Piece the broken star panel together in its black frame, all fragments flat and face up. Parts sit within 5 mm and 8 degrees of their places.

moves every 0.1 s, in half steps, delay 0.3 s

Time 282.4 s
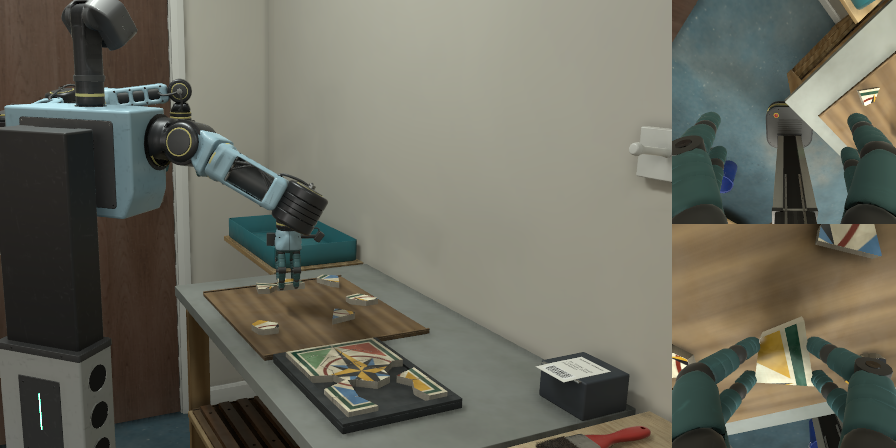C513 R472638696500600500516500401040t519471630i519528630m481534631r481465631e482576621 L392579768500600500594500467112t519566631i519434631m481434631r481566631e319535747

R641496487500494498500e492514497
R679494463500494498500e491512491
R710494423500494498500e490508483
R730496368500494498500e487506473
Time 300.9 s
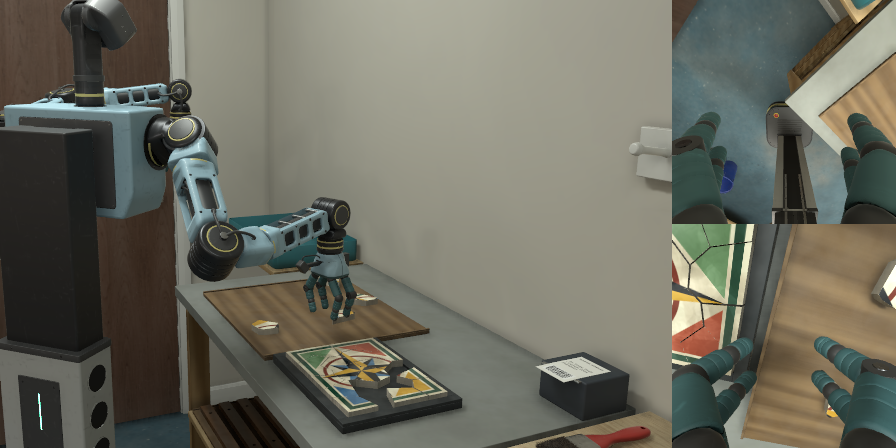C513 R499639649500600499430501571055t518464631i519535631m481535631r481464631e446592594 L392580768500600500594500467112t519566631i519434631m481434631r481566631e319535747

R494458672504428502500
R496458670504430500500e593452640
R500458667502430500500e561478656
R502458667504430500500e526508668
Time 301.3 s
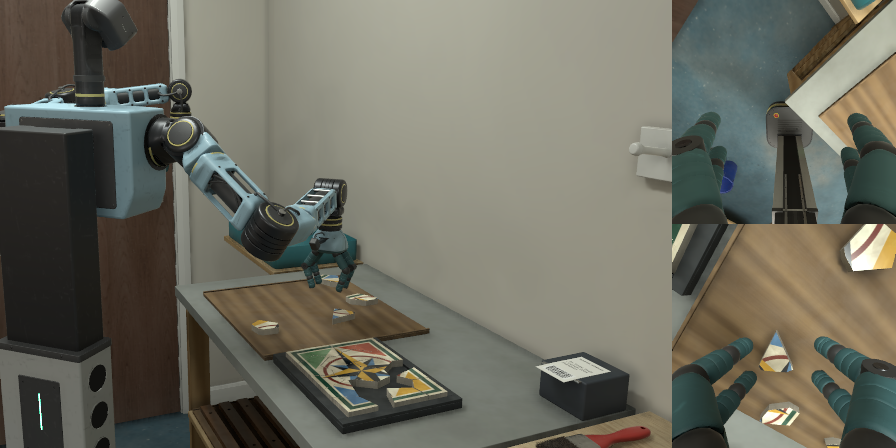C513 R498632678500600499407500537055t518464631i519535631m481535631r481464631e471584608 L392580768500600500594500467112t519566631i519434631m481434631r481566631e319535747

R500460671504430500500
R497462676504428500500
R495464676504428498500
R494468674504428498500
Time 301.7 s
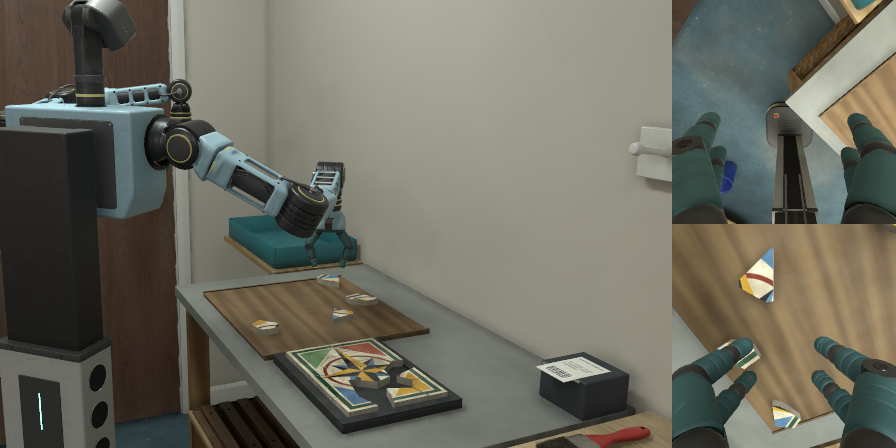C513 R498626707499600498400499496055t518464631i519535631m481535631r481464631e483580633 L392579768500600500594500467112t519566631i519434631m481434631r481566631e319535747

R495472662504432498500
R495476646504438498500
R495480609504452498500
R497484573504466496500
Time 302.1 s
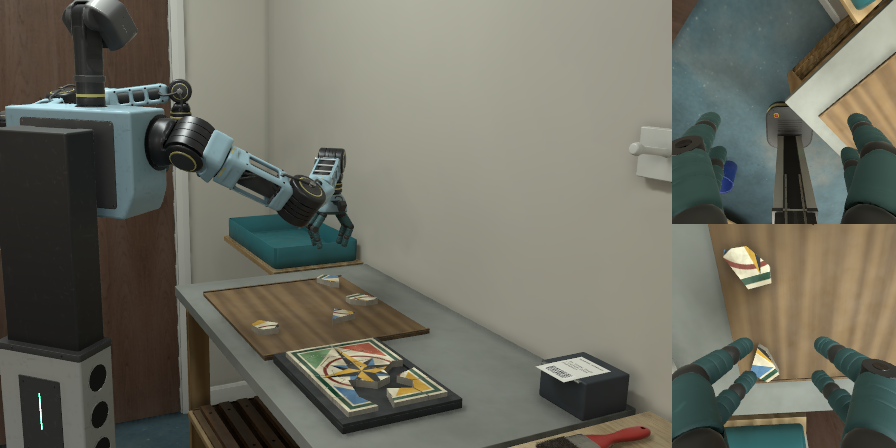C513 R498621736499600499410498456055t518464631i519535631m481535631r481464631e480579663 L392580768500600500594500467112t519566631i519434631m481434631r481566631e319535747

R496490537
R498494514
hold
hold
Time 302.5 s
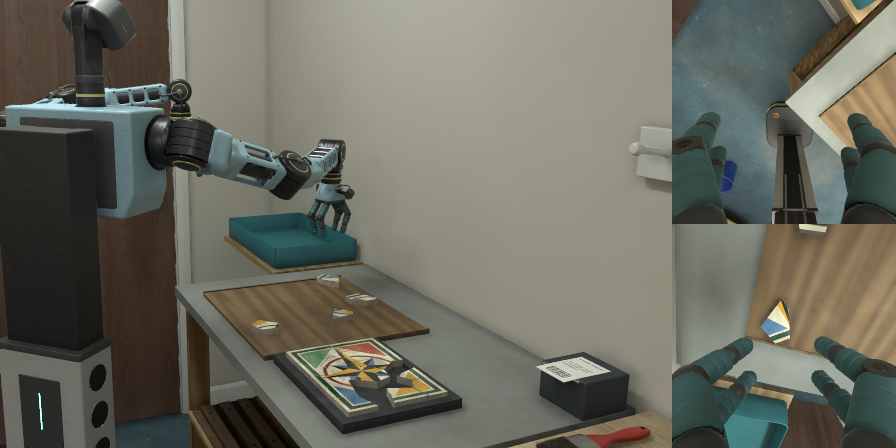C513 R498618757499600499428498431055t518464631i519535631m481535631r481464631e471568685 L392580769500600500594500467112t519566631i519434631m481434631r481566631e319535747

R498498498500500500500
hold
hold
hold
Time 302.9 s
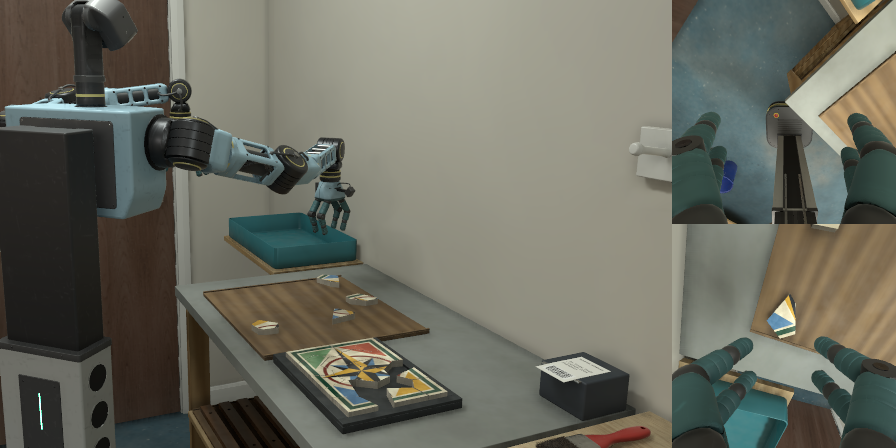C513 R498618759500600500430500429055t518464631i519535631m481535631r481464631e469566687 L392579768500600500594500467112t519566631i519434631m481434631r481566631e319535747

R498500496 L498502496
R498512496e495512505 L498512498e504514500
R498528496e495528505 L498528498e504530500
R496546496e495546505 L498546498e504548500
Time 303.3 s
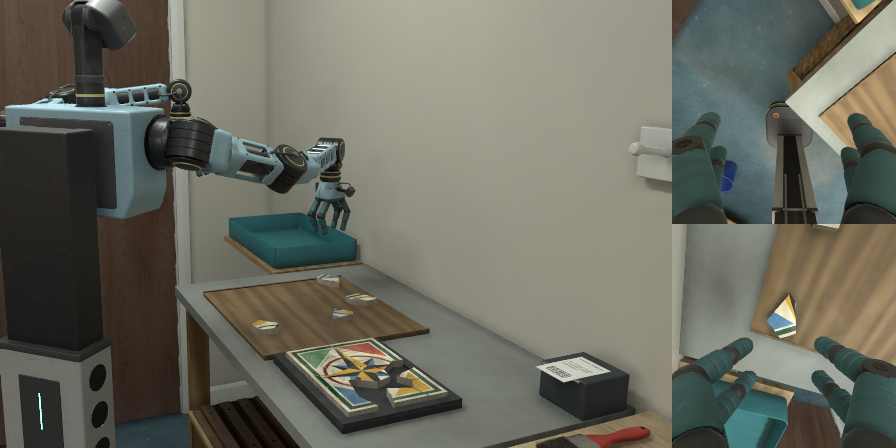C513 R498618759500600500430500429055t518464631i519535631m481535631r481464631e469566688 L392580768500600500594500467112t519566631i519434631m481434631r481566631e319535747

R496558496e495554505 L498560498e502558502
R496564496e493556505 L498566498e502562502
R498560496e495552505 L496560498e502558502
R498554496e495550507 L496554498e502556500
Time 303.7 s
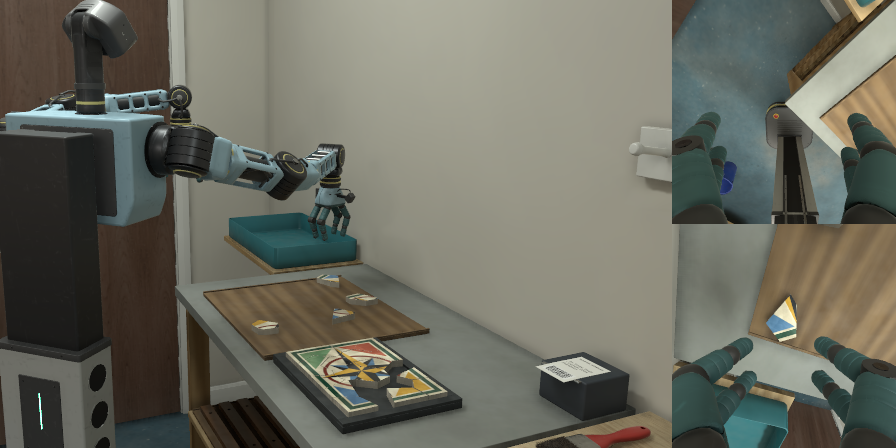C513 R498623759500600500430500429055t518464631i519535631m481535631r481464631e469570688 L392585768500600500594500467112t519566631i519434631m481434631r481566631e319539747

R498550496e497550506 L496552496e502554500
R498552496e496552504 L498552496e504556500
R498556496e496554504 L498556498e504560500
R498556496e496554504 L498556498e504560500
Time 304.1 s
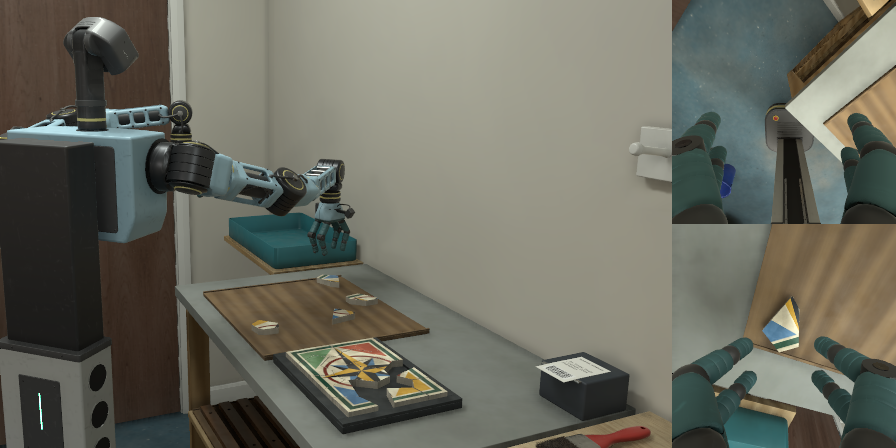C513 R498634759500600500430500429055t518464631i519535631m481535631r481464631e468580688 L392596768500600500594500467112t519566631i519434631m481434631r481566631e319549747

R496550496e496552504 L498552498e504558500
R496538498e496548504 L498540498e504550500
R496522496 L498524498
hold
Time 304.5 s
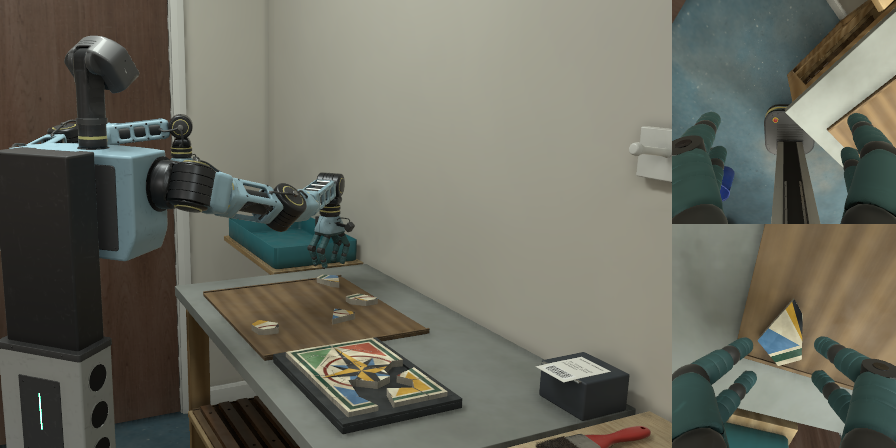C513 R498644759500600500430500429055t518464631i519535631m481535631r481464631e469590688 L392605768500600500594500467112t519566631i519434631m481434631r481566631e319559747

R498500496
hold
hold
hold
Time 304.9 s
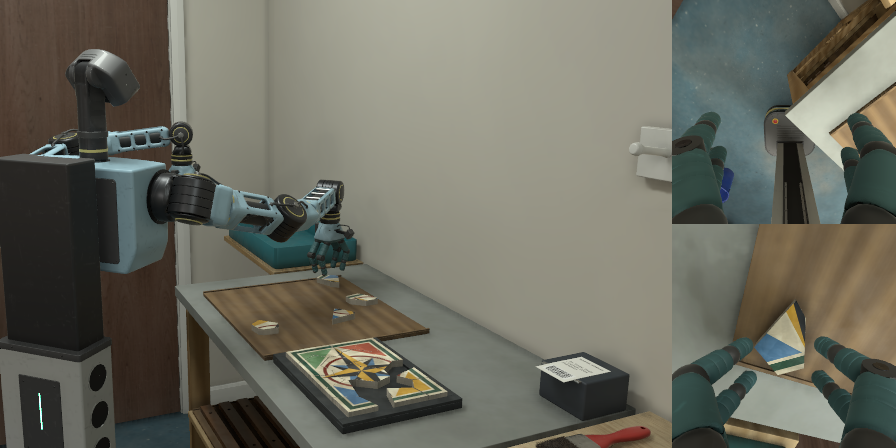C513 R498648759500600500430500429055t518464631i519535631m481535631r481464631e469596688 L392609768500600500594500467112t519566631i519434631m481434631r481566631e319565747

R498518496
R497536494
R497540494
R497532494
hold
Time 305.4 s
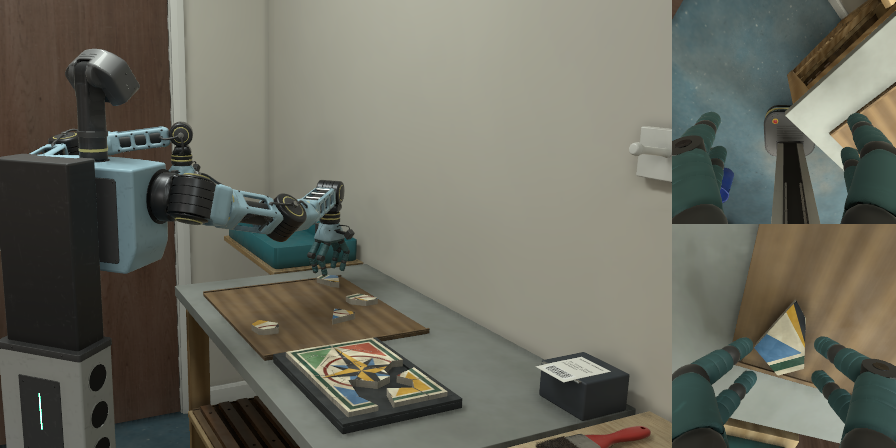C513 R498648759500600500430500429055t518464631i519535631m481535631r481464631e469596688 L392609768500600500594500467112t519566631i519434631m481434631r481566631e319565747

R496506496
hold
hold
hold
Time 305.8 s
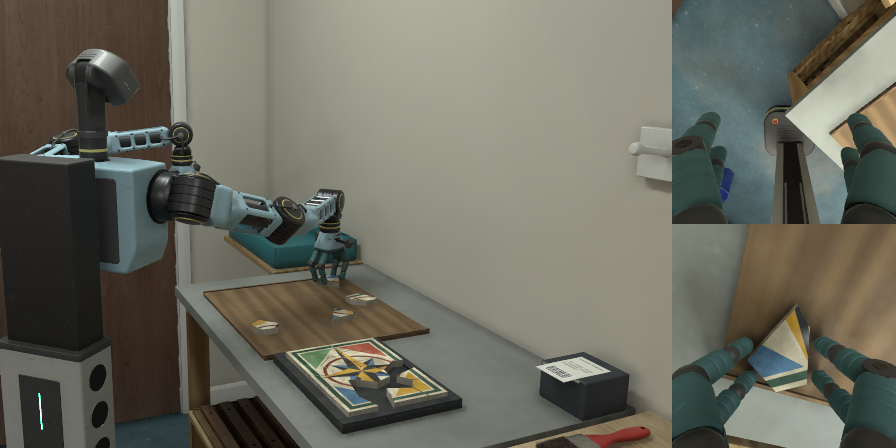C513 R498654759500600500430500429055t518464631i519535631m481535631r481464631e468598688 L392609768500600500594500467112t519566631i519434631m481434631r481566631e319565747

hold
hold
hold
R497496494
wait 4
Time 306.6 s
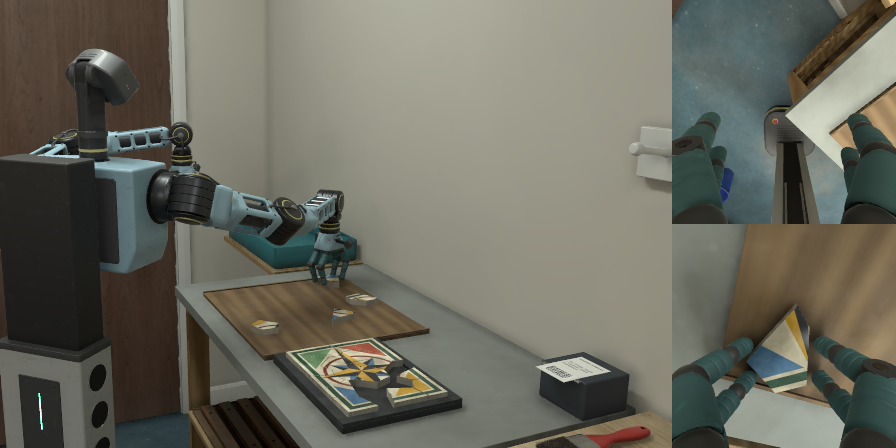C513 R498654759500600500430500429055t518464631i519535631m481535631r481464631e468598688 L392609768500600500594500467112t519566631i519434631m481434631r481566631e319565747

Rt500505500i500495500m500495500r500505500
hold
Rt500505500
Rt500505500i500495500m500495500r500505500
Rr500505500
Rt500504500i500496500m500496500
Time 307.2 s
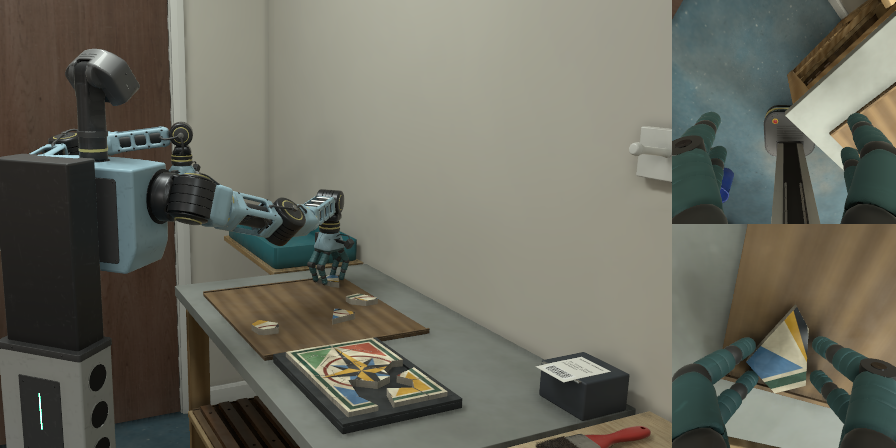C513 R498654759500600500430500429049t518468631i519533631m481533631r481467631e468598688 L392609768500600500594500467112t519566631i519434631m481434631r481566631e319565747

Rt500502500i500496500m500496500
Rt500506499i500489498m500489498r500510498
Rt500510498i500483496m500483496r500516496
Rr500517496
R496488496
R496470496
R498462496
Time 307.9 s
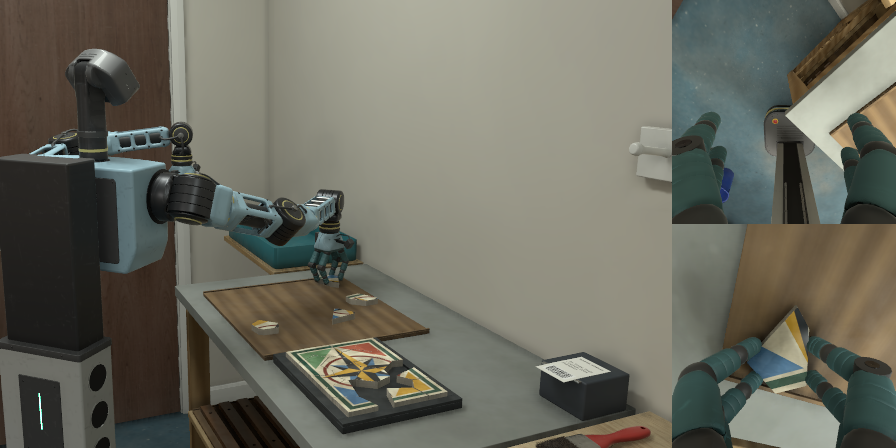C513 R498654759500600500430500429039t518472631i519528631m481528631r481471631e468598688 L392609768500600500594500467112t519566631i519434631m481434631r481566631e319565747

R498470498
hold
hold
hold
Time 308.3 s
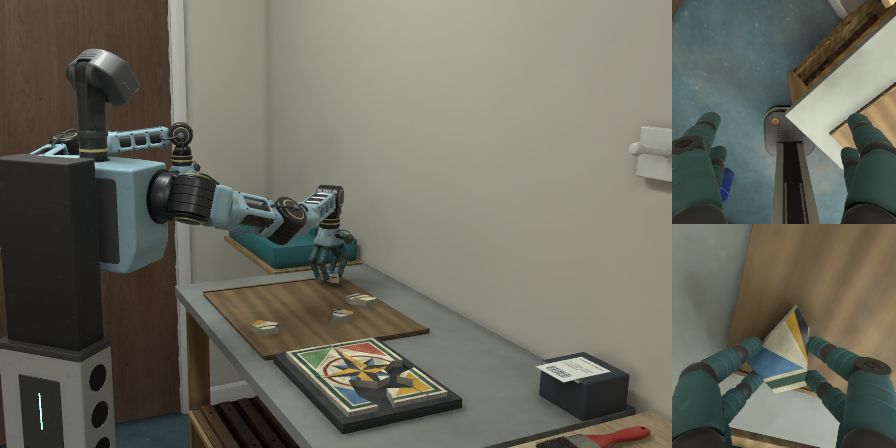C513 R498650758500600500430500429039t518473631i519528631m481528631r481472631e469598687 L392609768500600500594500467112t519566631i519434631m481434631r481566631e319565747

R496496496
R496488496e496492504 L498492496e502496500
R496476496e496478504 L498478496e502482500
R498458496e496460504 L496460498e504464500
R498442496e496448504 L496444498e504452500
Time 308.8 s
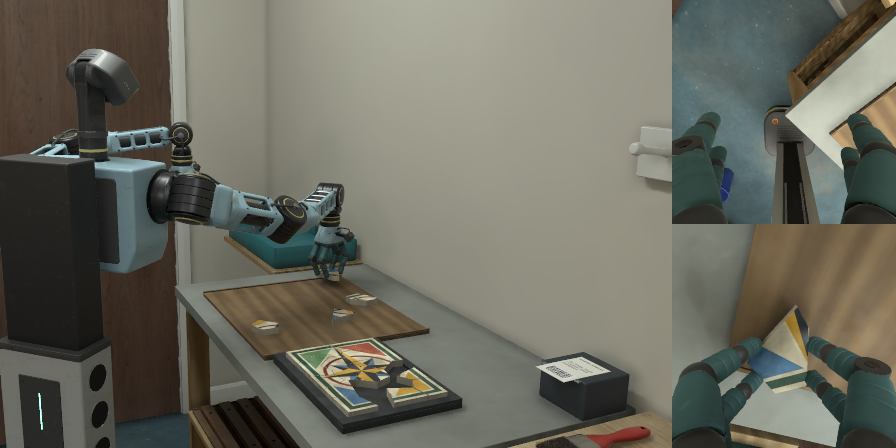C513 R498649759500600500430500429039t518473631i519528631m481528631r481472631e469597687 L392609768500600500594500467112t519566631i519434631m481434631r481566631e319565747

R498436496e496442504 L496438498e504446500
R496440496e497442506 L498440498e504446500
R496442496e496442504 L498442498e506446499
R498444496e496444504 L498446498e504448500
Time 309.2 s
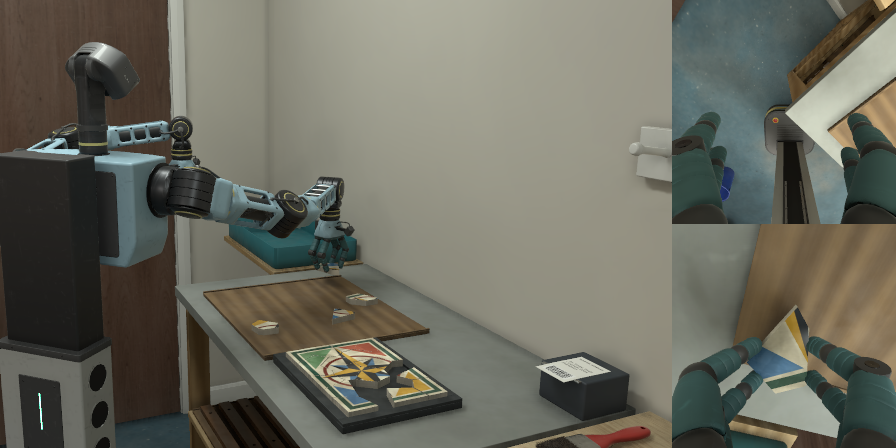C513 R498644759500600500430500429039t518473631i519528631m481528631r481472631e469592687 L392604768500600500594500467112t519566631i519434631m481434631r481566631e319560747

R498446496e496446504 L498448498e504450500
R498448496e495448507 L498450498e504452500
R496450496e495448507 L498452498e504454500
R496450496e495446507 L496450498e502452500
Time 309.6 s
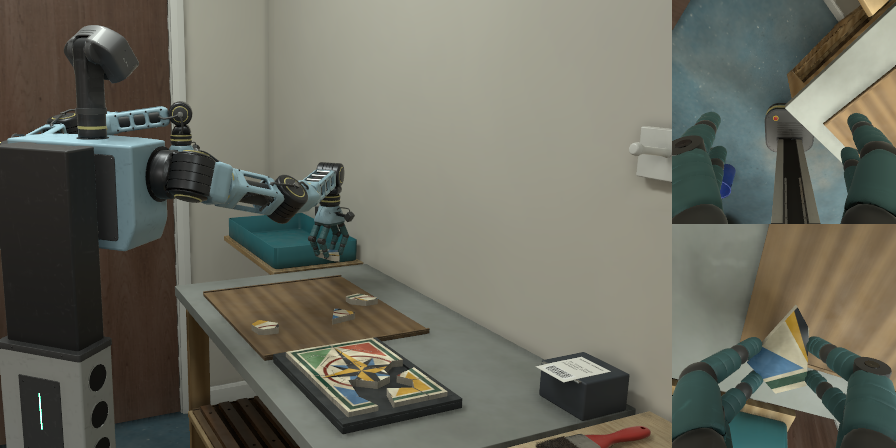C513 R498634759500600500430500429039t518473631i519528631m481528631r481472631e469583687 L392594768500600500594500467112t519566631i519434631m481434631r481566631e319551747

R496448498e495444505 L496450498e502452500
R498452498e495446507 L496454498e502452500
R498462496e495452507 L498466496e502460502
hold
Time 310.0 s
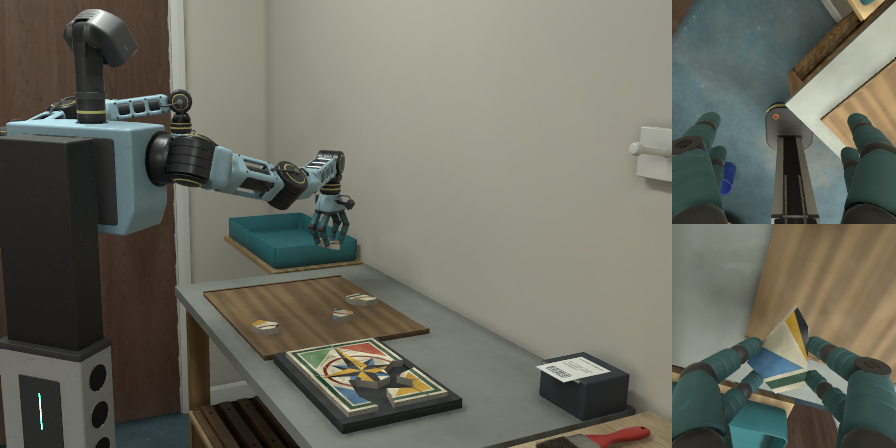C513 R498626759500600500430500429039t518473631i519528631m481528631r481472631e469575687 L392586768500600500594500467112t519566631i519434631m481434631r481566631e319542747

R496492496 L498492498
hold
hold
hold
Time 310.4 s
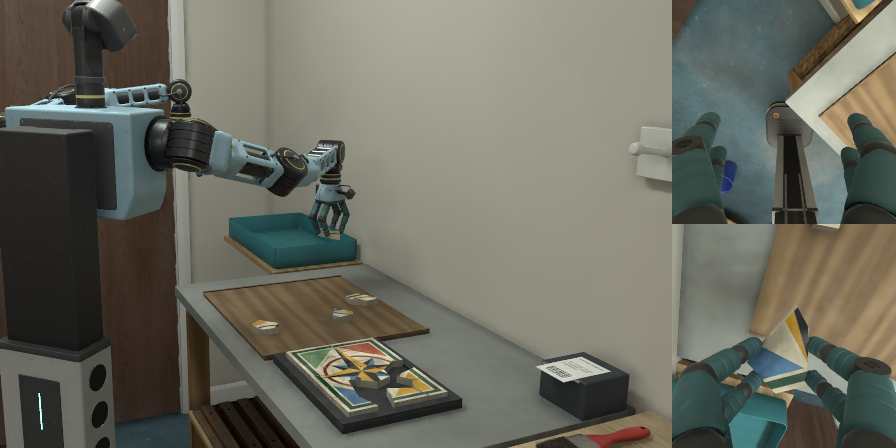C513 R498619759500600500430500429039t518473631i519528631m481528631r481472631e469567687 L392579768500600500594500467112t519566631i519434631m481434631r481566631e319535747

hold
R496496482500510500500
R494498464500524500500
R492502430500546500500
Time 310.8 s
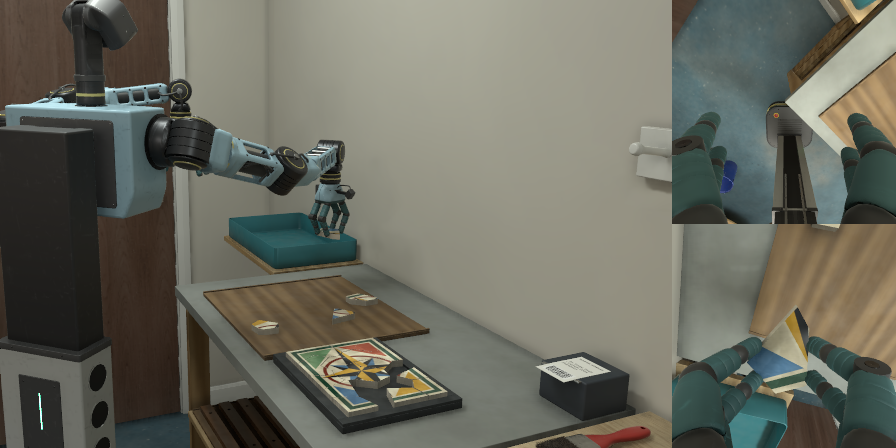C513 R498619759500600500430500429039t518473631i519528631m481528631r481472631e469567687 L392579768500600500594500467112t519566631i519434631m481434631r481566631e319535747

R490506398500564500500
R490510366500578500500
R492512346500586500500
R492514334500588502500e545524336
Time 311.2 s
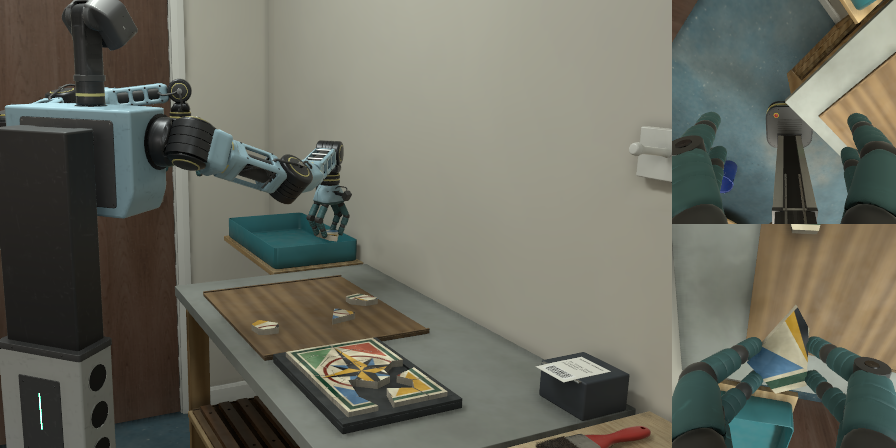C513 R497620752500600500419500441039t518473631i519528631m481528631r481472631e472571681 L392579769500600500594500467112t519566631i519434631m481434631r481566631e319535747

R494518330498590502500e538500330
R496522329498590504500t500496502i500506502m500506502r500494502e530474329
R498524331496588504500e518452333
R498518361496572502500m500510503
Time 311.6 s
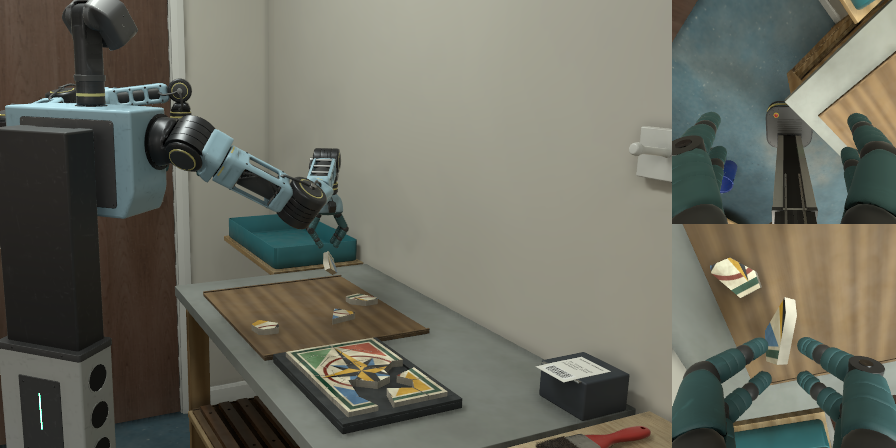C513 R496622727501600501401501486021t518480629i519517628m481517628r481483628e481580656 L392579768500600500594500467112t519566631i519434631m481434631r481566631e319535747

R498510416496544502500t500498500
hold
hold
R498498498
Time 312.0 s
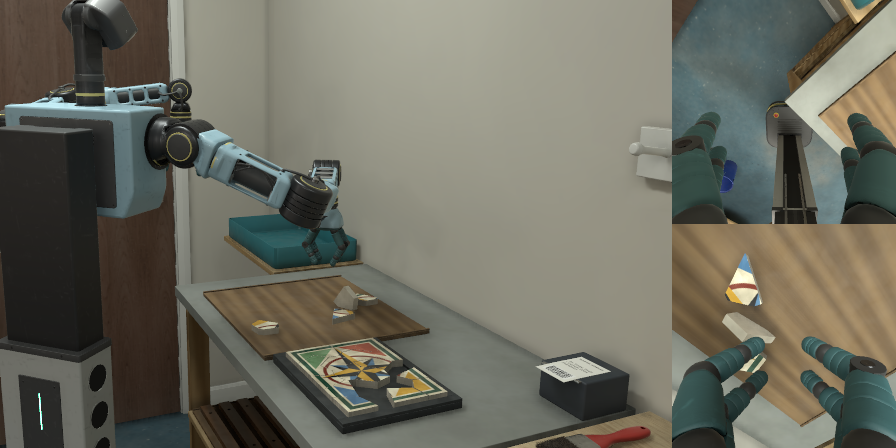C513 R496626701500600501406500533033t518475631i519524631m481525631r481475631e485574627 L392579768500600500594500467112t519566631i519434631m481434631r481566631e319535747

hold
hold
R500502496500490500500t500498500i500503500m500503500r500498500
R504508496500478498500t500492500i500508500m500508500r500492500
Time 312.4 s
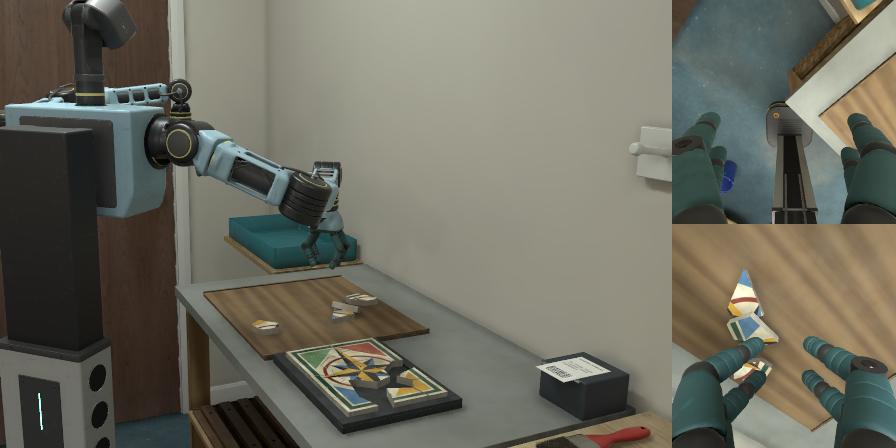C513 R496626700500600500407500537035t518474631i519525631m481526631r481474631e485572624 L392579769500600500594500467112t519566631i519434631m481434631r481566631e319535747

R510516497502458498500r500493500
R516524496502440498500
R524532495500428500500
R529538492500420500500
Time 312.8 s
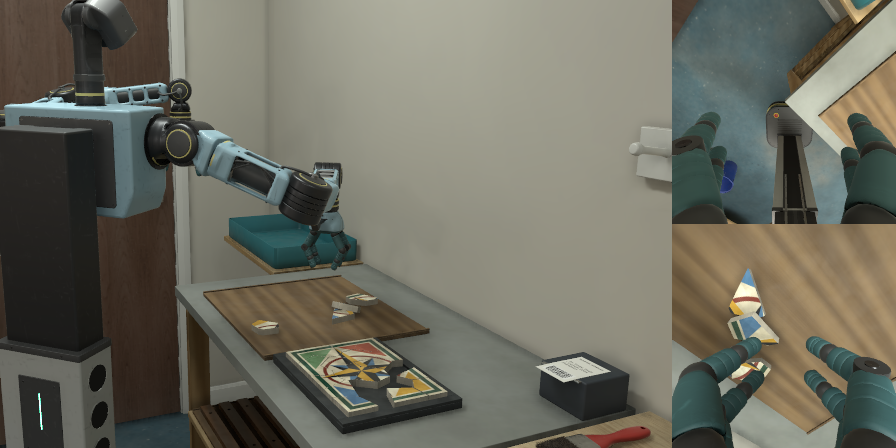C513 R496627699500600500405500530043t518470631i519529631m481530631r481470631e485572623 L392579768500600500594500467112t519566631i519434631m481434631r481566631e319535747

R538542494500418500500
R541544493502416498500
R543544493502416498500
R539542491502416498500
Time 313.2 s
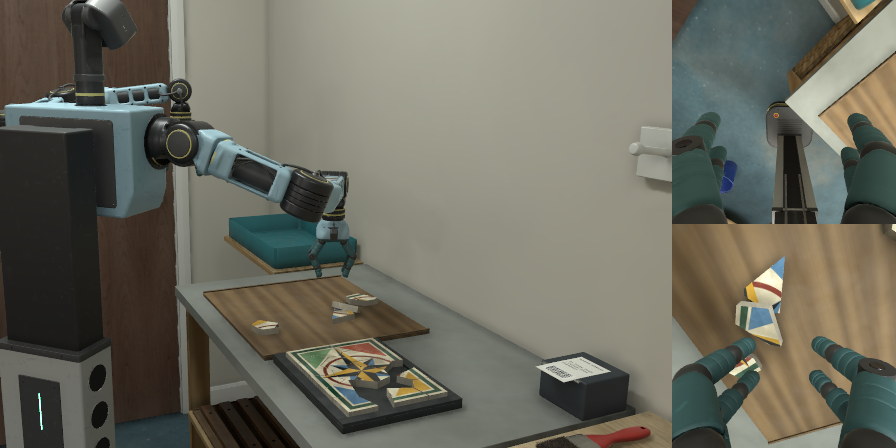C513 R501633699499600500401499489050t518467631i519533631m481533631r481467631e486571624 L392579768500600500594500467112t519566631i519434631m481434631r481566631e319535747

R531540492500418498500
R523536493500424498500
R516526496500438498500
R510514497502456498500
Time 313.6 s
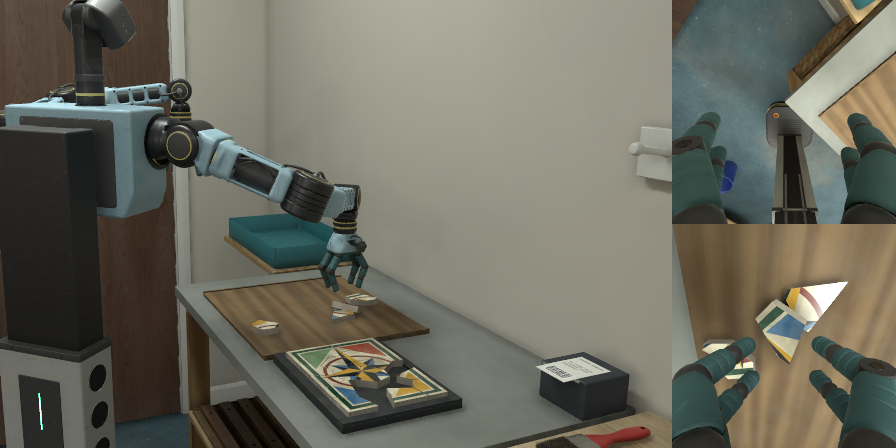C513 R508641698499600500418500443050t518467631i519533631m481533631r481467631e486571625 L392579768500600500594500467112t519566631i519434631m481434631r481566631e319535747

R504504498502474500500
hold
hold
hold
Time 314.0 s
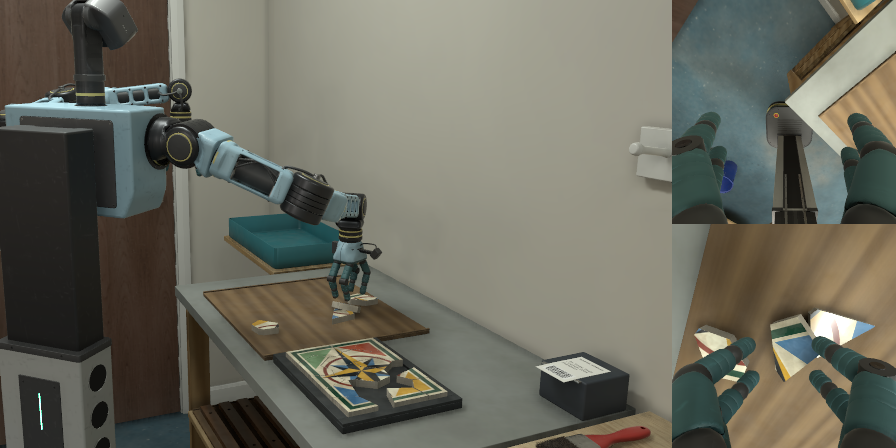C513 R511645697500600500442500419050t518467631i519533631m481533631r481467631e486572627 L392579768500600500594500467112t519566631i519434631m481434631r481566631e319535747

hold
hold
hold
R498498500
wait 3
R498502498489500505500
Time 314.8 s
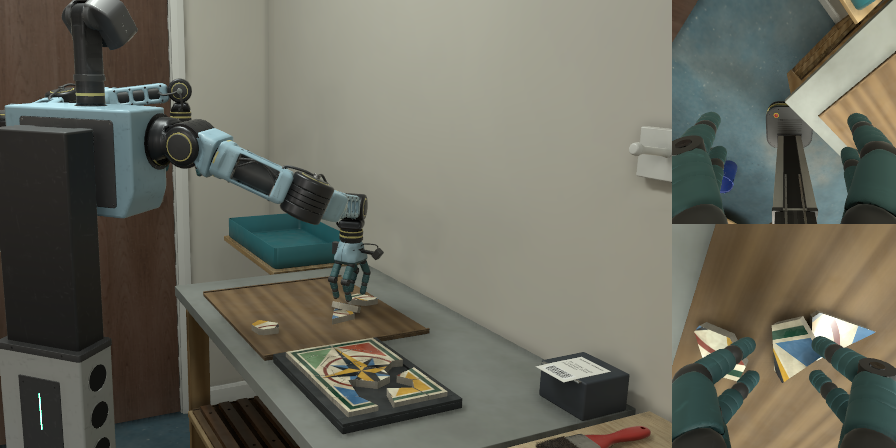C513 R512645697500600500444500417050t518467631i519533631m481533631r481467631e486572627 L392579768500600500594500467112t519566631i519434631m481434631r481566631e319535747

R498504500477500513500
R498508502468500520500
R498508504464500522500
R496510504464500522500
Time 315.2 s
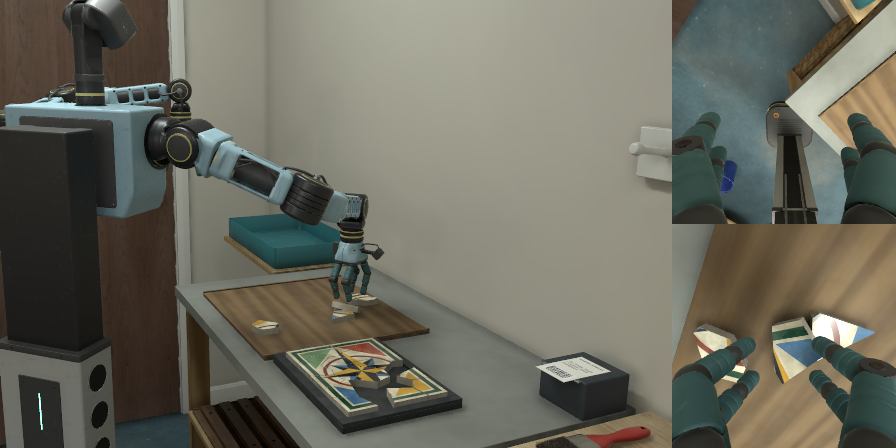C513 R512646697498600497444497417050t518467631i519533631m481533631r481467631e486573628 L392579768500600500594500467112t519566631i519434631m481434631r481566631e319535747

R496508502466500520500
R494514497475500513500
R491520493
R491524489
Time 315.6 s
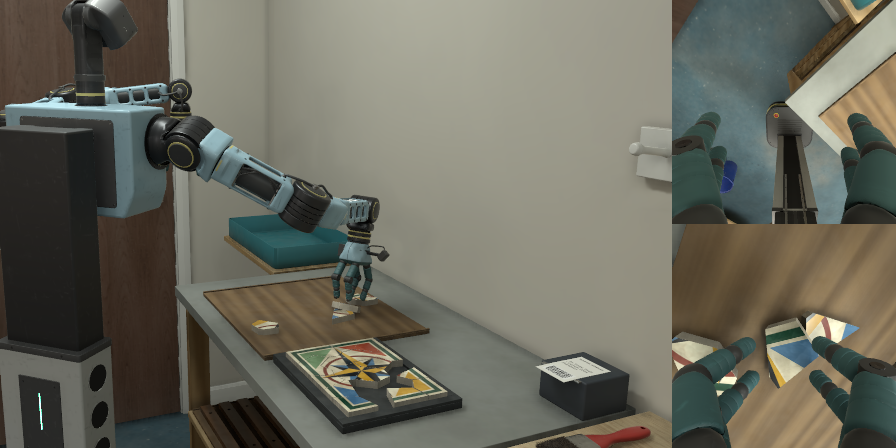C513 R512648697485596478446473420050t518467631i519533631m481533631r481467631e484580641 L392579769500600500594500467112t519566631i519434631m481434631r481566631e319535747

R493520491
R493512493
hold
hold
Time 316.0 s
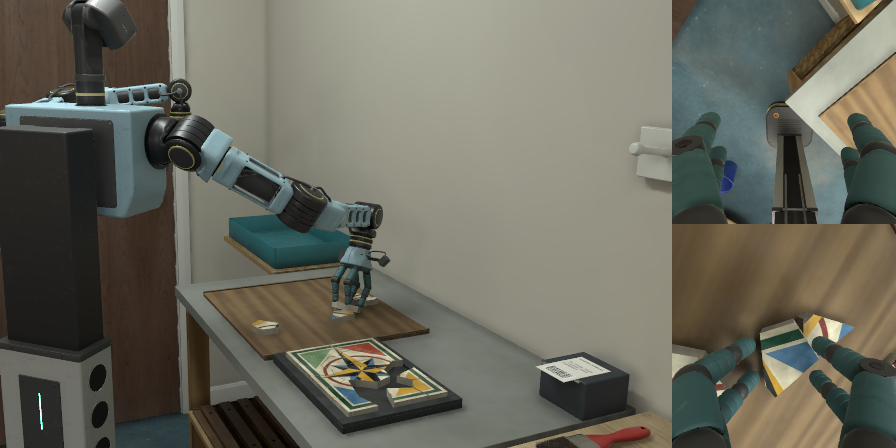C513 R511651696480593470448464423050t518467631i519533631m481533631r481467631e482581650 L392579768500600500594500467112t519566631i519434631m481434631r481566631e319535747

hold
R498500498t500505500i500495500m500495500r500505500
hold
Rt500505500i500495500m500495500r500505500
Rt500502500i500499500m500495500r500504500
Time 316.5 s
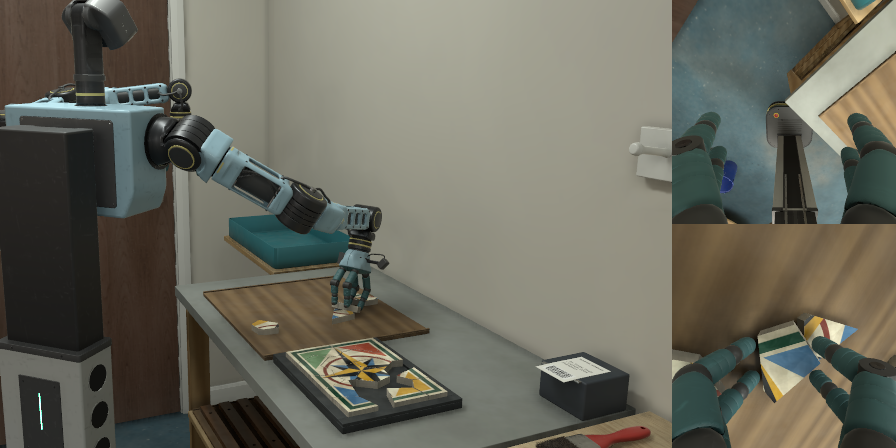C513 R511652696481593470447464423050t518467631i519533631m481533631r481467631e481582649 L392579768500600500594500467112t519566631i519434631m481434631r481566631e319535747

R496486498t500504499i500494499m500494499r500506499
R496474498502500498500t500508498i500487497m500488497r500512497
R498470496511500493500t500511497i500482495m500484495r500517495
R497472494522500485500m500484496
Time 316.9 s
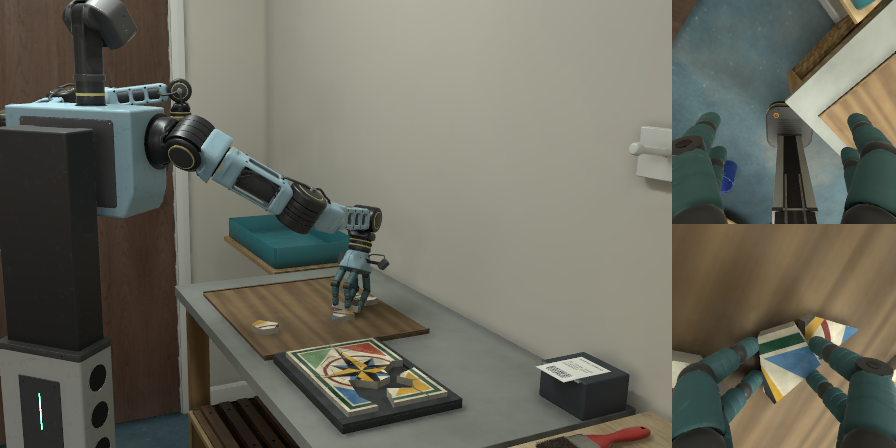C513 R511653696481593470447464423043t518471631i519530631m481529631r481471631e481582649 L392579768500600500594500467112t519566631i519434631m481434631r481566631e319535747

R497474492532500480500e514480416
R495474493536500480500
R495474495536500480500
R496474496534500480500
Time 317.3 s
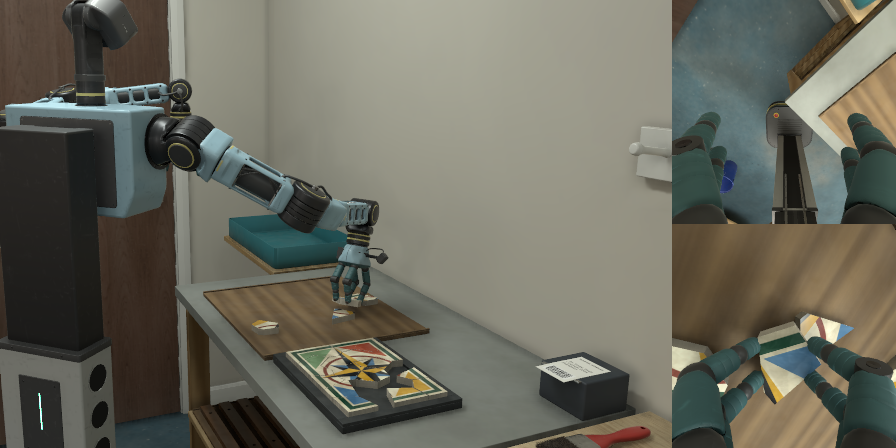C513 R511649696486596477446473420040t518472630i519529631m481527631r481473631e483580644 L392579768500600500594500467112t519566631i519434631m481434631r481566631e319535747

R494472499522500485500
R494472499
R496480498
hold
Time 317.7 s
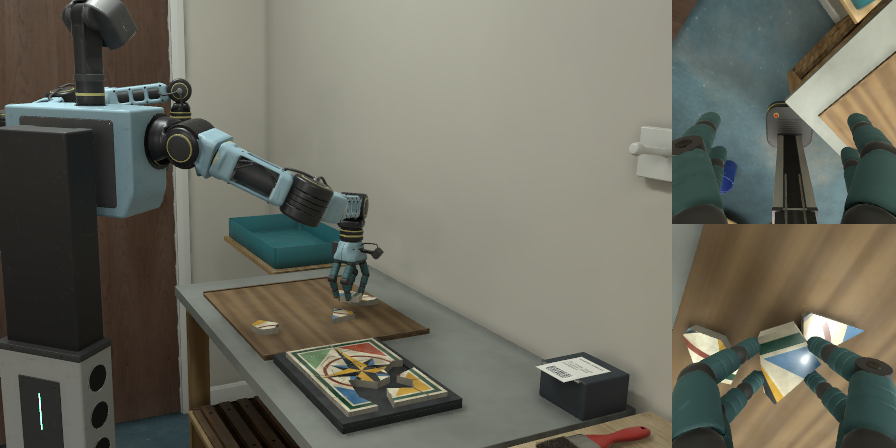C513 R511645696499600497444497417040t518472630i519529631m481528631r481473631e485574628 L392579768500600500594500467112t519566631i519434631m481434631r481566631e319535747

hold
hold
hold
hold
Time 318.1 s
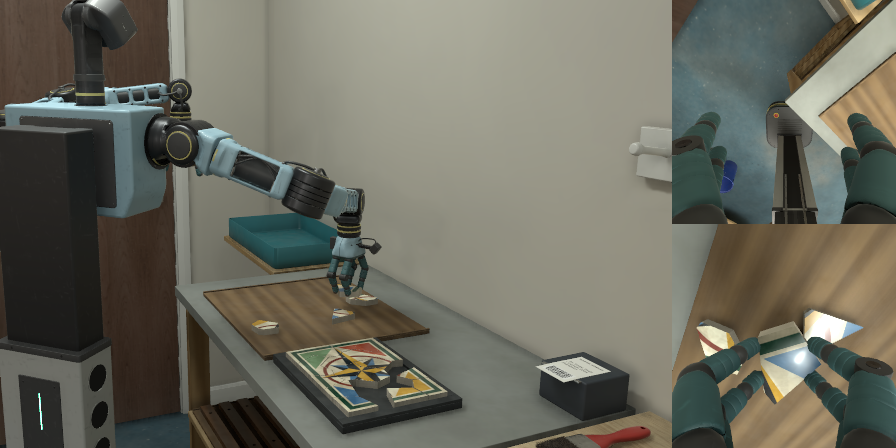C513 R511642696501600500444500417040t518472630i519529631m481528631r481473631e486569625 L392579768500600500594500467112t519566631i519434631m481434631r481566631e319535747

R502494500
R512490501e495518507
R536480500502504500500e489534513
R569472488502508500500e486542516
R596470460500516500500e485538512
R606476427500522500500e486530500
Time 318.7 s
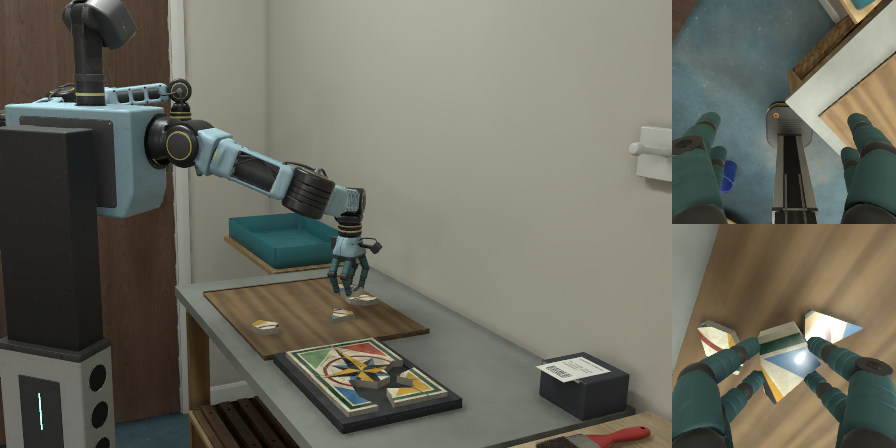C513 R511642696500600500444500417040t518472630i519529631m481528631r481473631e486570625 L392579768500600500594500467112t519566631i519434631m481434631r481566631e319535747

R604484395500526500500e484526482
R593494366500530498500e480524466
R582502341498532498500e473524455
R567508317498534498500e466528448
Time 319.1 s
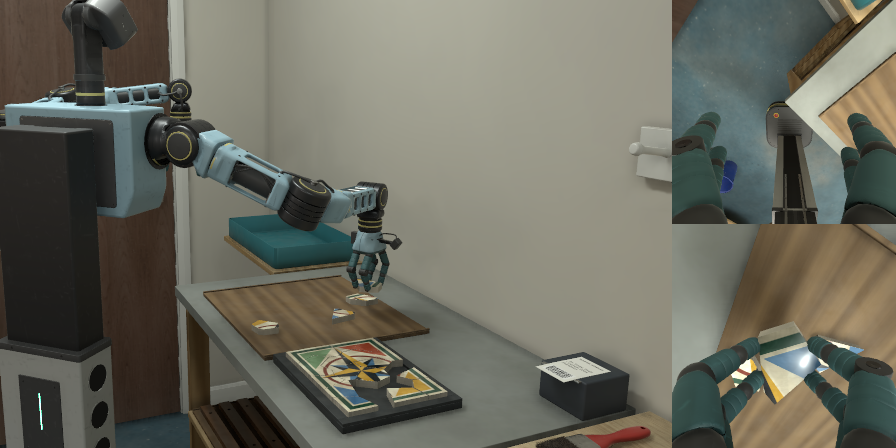C513 R525637691499600500438500422040t518472630i519529631m481528631r481473631e484576626 L392579768500600500594500467112t519566631i519434631m481434631r481566631e319535747

R552514292498536498500e457532441 L496500498
R531518271498538498500e446534434
R511520251496542498500e439530429
R487518238496542498500e433526427
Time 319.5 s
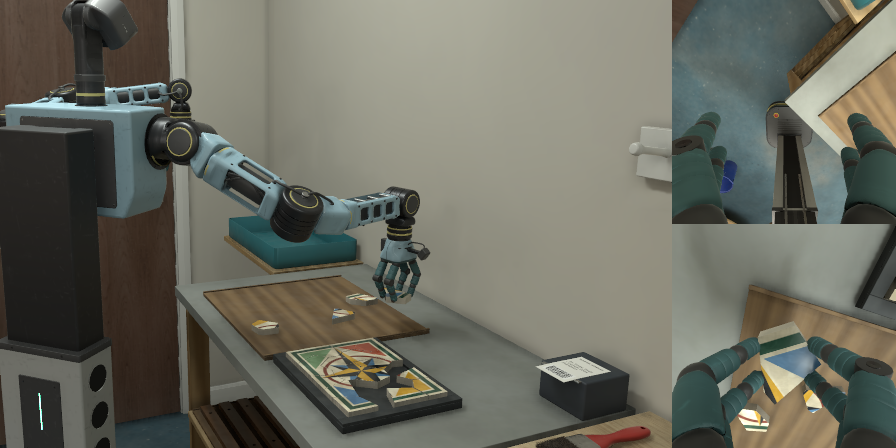C513 R540637667499600501425500434040t518472630i519529631m481528631r481473631e480580619 L392579768500600500594500467112t519566631i519434631m481434631r481566631e319535747

R462514233496542498500e427522428
R441508239496542498500e426516434
R425504257494540499500e428510440
R416498284494536499500e436506449
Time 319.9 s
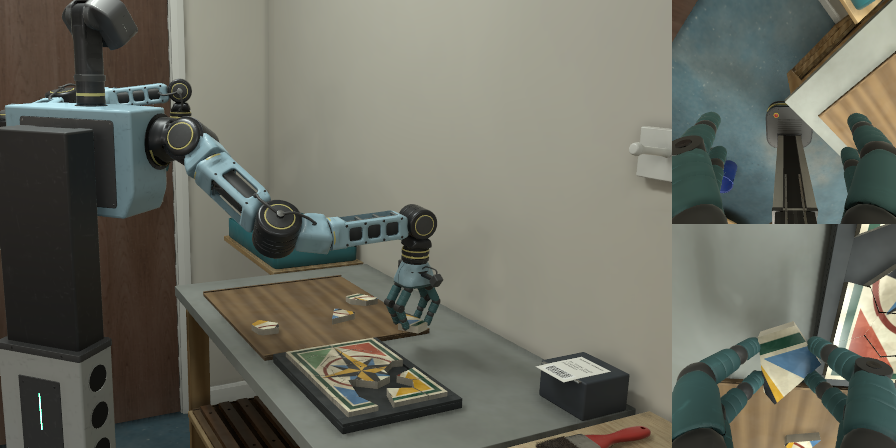C513 R544641628499600502412500453040t518472630i519529631m481528631r481473631e470586608 L392579768500600500594500467112t519566631i519434631m481434631r481566631e319535747

R416494319494530501500e443502458
R427490360496524500500e456500469
R444492402496516500500e469500479
R467494443
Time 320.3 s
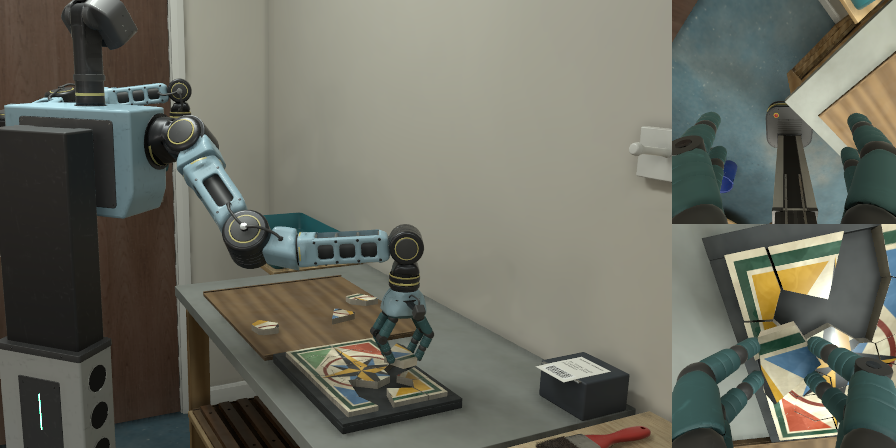C513 R533642586500600502403500474040t518472630i519529631m481528631r481473631e457588597 L392579768500600500594500467112t519566631i519434631m481434631r481566631e319535747

R485496474498504500500
hold
hold
R498498498
